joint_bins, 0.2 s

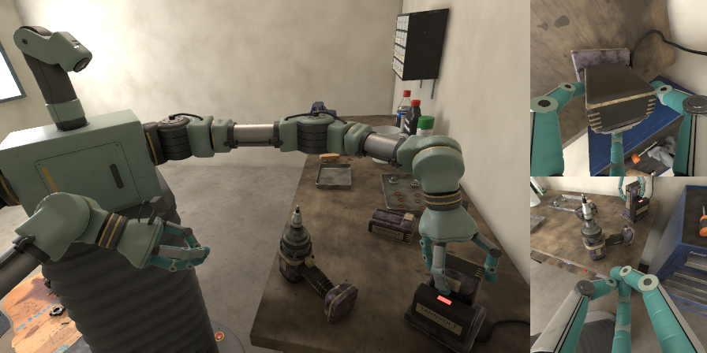R joints 76 14 -80 137 -160 82 -25, 349 150 213, 27 76 -59, 65 -60 -47, 2, tips 0 -2 145, 11 -11 144, 8 6 138. L joints 87 58 -86 51 -112 83 10, 614 570 127, 33 -3 -94, 70 67 23, 88, tips 0 57 145, 49 -31 146, -34 -23 146. Torso joints 423. Camera 803 84 596, -79 40 -45, 50 86 -11

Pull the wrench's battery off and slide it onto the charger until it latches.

128 128 128 128 128 128 128 0 128 128 128 128 128 128 128 128 128 128 128 128 128 128 128 128 195 128 137 128 136 125 128 114 122 128 128
